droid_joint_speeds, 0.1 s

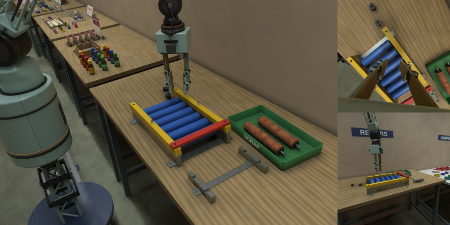R joints 33 35 118 -2 27 -76, 587 -371 160, 0 -2 -100, 70 -71 1, 48. Torso joints 244. Base. Camera 71 -1301 715, 37 76 -54, 86 -49 -10

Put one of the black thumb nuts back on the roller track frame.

[-0.34, -0.03, 0.15, -0.01, -0.10, -0.34, 0.73, 0.000, 0.000, 0.000, 0.00]
